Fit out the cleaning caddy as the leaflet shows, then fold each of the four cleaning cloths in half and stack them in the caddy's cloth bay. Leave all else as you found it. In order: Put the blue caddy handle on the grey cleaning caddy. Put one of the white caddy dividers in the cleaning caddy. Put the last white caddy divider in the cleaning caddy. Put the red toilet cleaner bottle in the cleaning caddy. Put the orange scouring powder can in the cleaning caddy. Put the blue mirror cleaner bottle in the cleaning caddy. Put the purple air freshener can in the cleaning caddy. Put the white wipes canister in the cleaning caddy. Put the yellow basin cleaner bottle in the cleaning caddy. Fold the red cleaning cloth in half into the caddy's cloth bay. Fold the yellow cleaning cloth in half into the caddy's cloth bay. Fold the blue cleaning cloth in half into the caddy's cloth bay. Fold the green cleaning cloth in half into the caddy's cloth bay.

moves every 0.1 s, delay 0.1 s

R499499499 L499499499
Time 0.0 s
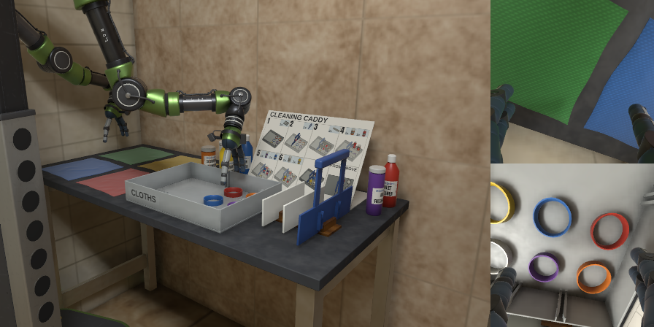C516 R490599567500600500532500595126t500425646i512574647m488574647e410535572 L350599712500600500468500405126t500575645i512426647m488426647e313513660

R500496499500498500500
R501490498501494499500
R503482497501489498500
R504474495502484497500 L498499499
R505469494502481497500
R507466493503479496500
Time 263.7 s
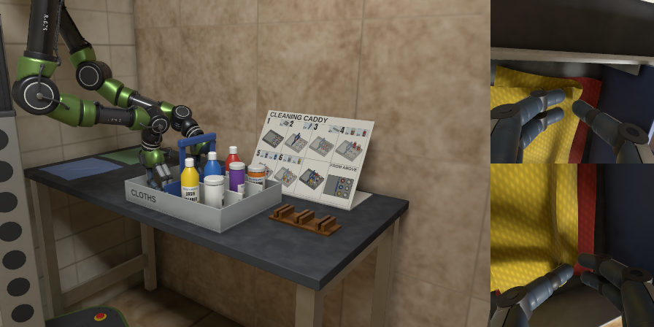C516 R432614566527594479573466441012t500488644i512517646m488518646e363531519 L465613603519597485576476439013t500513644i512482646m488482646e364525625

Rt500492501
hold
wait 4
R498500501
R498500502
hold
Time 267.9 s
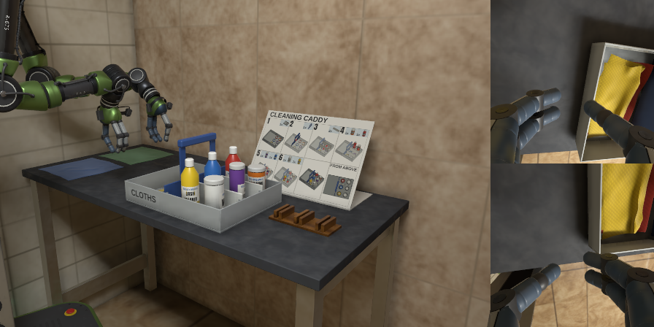C516 R385584592515598490581482444026t500478646i512521647m488521646e329531527 L415583631515598489581482444026t500522645i512479647m488479646e306530637

B486514505
hold
hold
hold
hold
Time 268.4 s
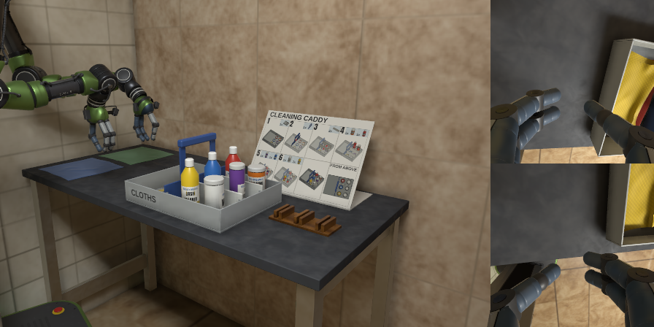C516 R379584593514598490582482445026t500478646i512521647m488521646e324531528 L409583633514598490582482445026t500522645i512479647m488479646e301530637

hold
hold
R496499500
hold
hold
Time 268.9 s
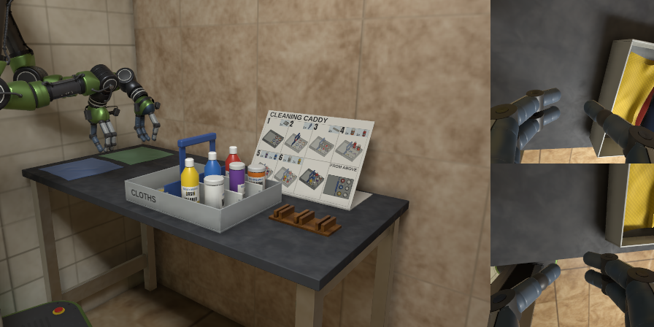C516 R379584593515598490582482445026t500478646i512521647m488521646e324531528 L409583634514598490582482445026t500522645i512479647m488479646e301530637

hold
hold
hold
hold
R491499506t500493500i500507500m500507500 L491499506t500507500i500493500m500492500
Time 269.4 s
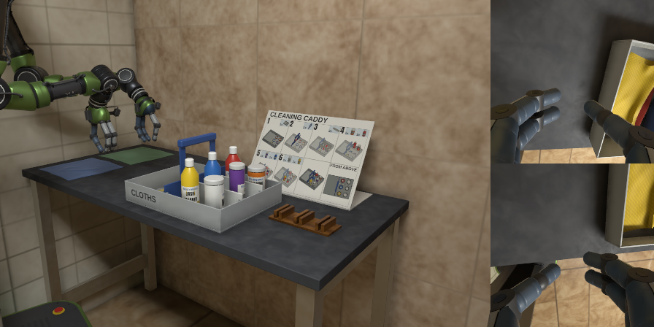C516 R379584593514598490582483445026t500478646i512521647m488521646e324531528 L409583633514598490582482445026t500522645i512479647m488479646e301530637

R483500513501501501500 L484500514501501501500
R471500523502502502500 L473500525502501502500
R462500531502502503500t500497500i500503500 L464501532502502503500m500497500
R456500536502502503500 L458500537502502503500t500501500
R454500538503502503500 L455501539502502503500
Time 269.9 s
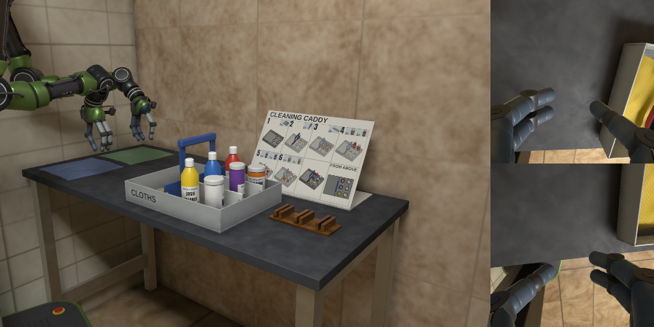C516 R372584599513599491581484443040t500471646i512528647m488528646e327531526 L402583640513599491581485444040t500529645i512472647m488472647e296532638

R453501538503502503500 L455501539503502503500
R453501537503503504500 L456501539503503503500
R454501537503503504500 L456501539503503504500
R454500537503503504500 L456501539503503504500
R454501537503502504500 L456502539503502504500
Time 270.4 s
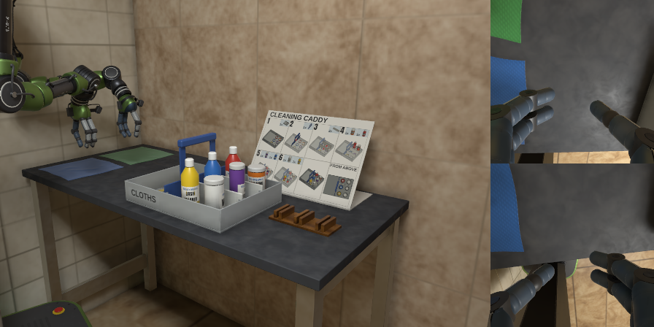C516 R351585617508599494579490440041t500470646i512528647m488528646e337532528 L382584658508600494579490440040t500529646i512472647m488471647e283533638

R454503537503502503500 L456503538
R454506537503501503500 L455506537502501503500
R454508537503501503500 L455508536502501503500
R454510536503500503500 L455511536503501503500
R454511536503500503500 L455512535503500503500
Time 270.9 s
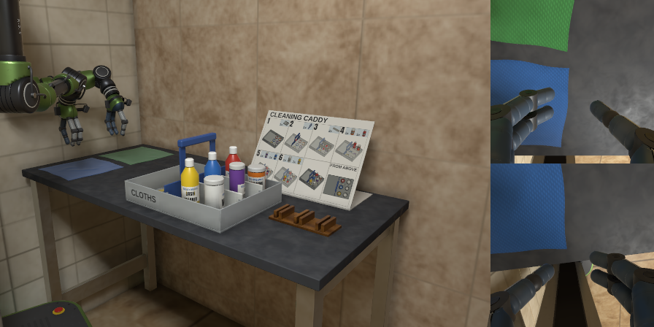C516 R334586631504600496579494438041t500470646i512528647m488528646e341533536 L365586672505600497579494438040t500529646i512472647m488471647e278534636

R455512535503500503500 L456513535502500503500
R456513534 L457515533502500503500
R463517528502500502500 L464519527
R472521521 L473523519
R482522513 L482523511
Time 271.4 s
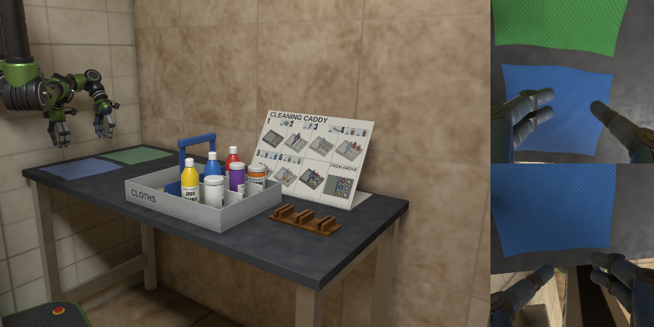C516 R314593646501600499579498438041t500470646i512528647m488528646e340534551 L346593688501600499578498438040t500529646i512472647m488471647e275534633

R489519508 L489520505501500501500
R495512503 L494512502
hold
hold
hold
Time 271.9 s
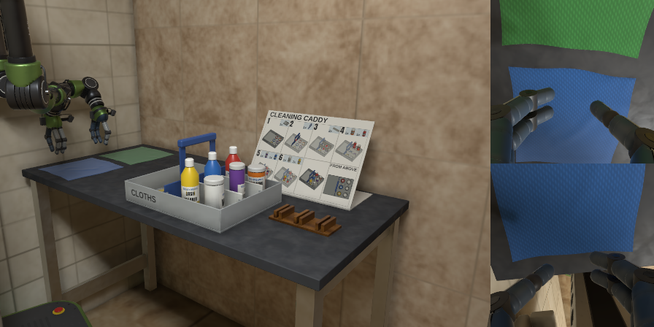C516 R310599649501600500579499438041t500470646i512528647m488528646e340533554 L342599690500600500578500438040t500529646i512472647m488471647e275534633

R500500499
hold
L501499498
hold
hold
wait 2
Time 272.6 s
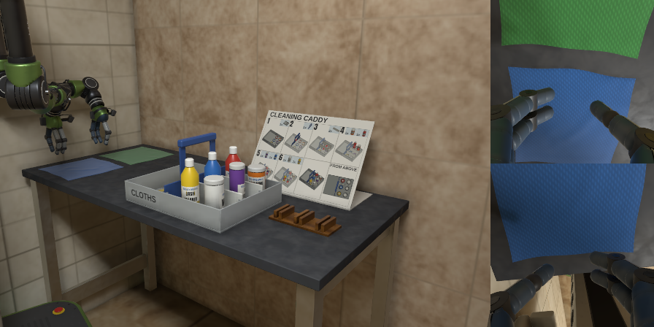C516 R310599649501600500579499438041t500470646i512528647m488528646e340533554 L343599690500600500578500438040t500529646i512472647m488471647e275534633

R500505499 L500505499
R501512499 L500512499
R502521500500500501500 L500521500
R503528500 L500528501
R504533500 L500533501
R503534500 L499534500
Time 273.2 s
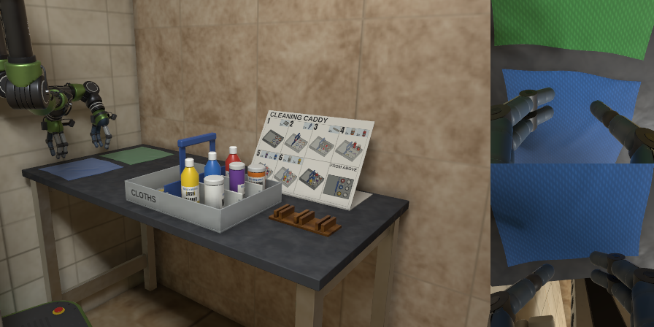C516 R311605650500600500579500438041t500470646i512528647m488528646e340533555 L343605690500600500578500438040t500529646i512472647m488471647e276534635

R502531499 L499531500
R501526499 L499526500
R500520498 L500520499
R500515499 L500515498
R499509499
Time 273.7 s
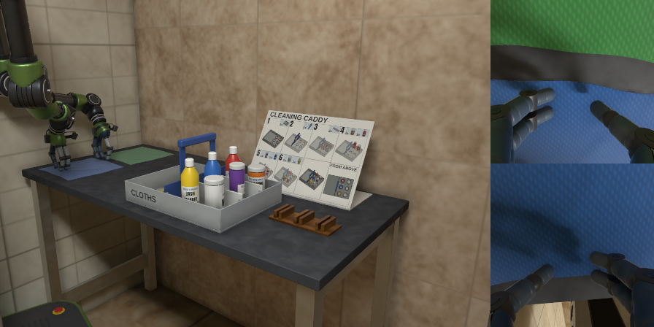C516 R312617650500600500579500438041t500470646i512528647m488528646e339533559 L343617691500600500578500438040t500529646i512472647m488471647e278534637

hold
L499500499
R500499499
L499500499500500501500
hold
R500500499500501500500
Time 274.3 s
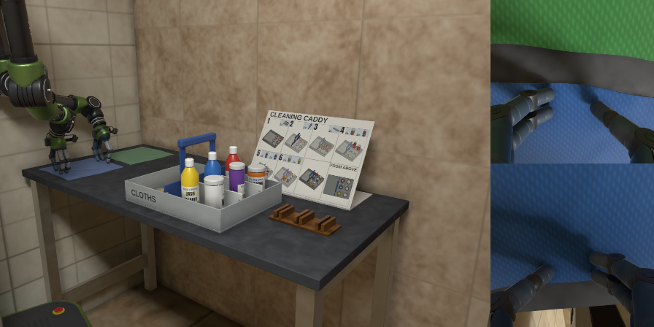C516 R312620650500600500579500438041t500470646i512528647m488528646e339533559 L343620691500600500578500438040t500529646i512472647m488471647e279534638

L500499499
hold
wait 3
R500499498
hold
hold
